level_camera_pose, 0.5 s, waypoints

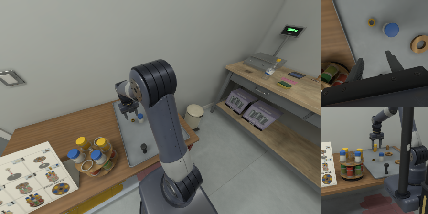R -191 551 459, 0 100 0, 84 0 55, 56. Base. Camera 708, 0 71 70, 100 0 0
R452638365500600500584500555056 B500500500

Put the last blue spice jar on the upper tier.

R461650383500600500587500549056
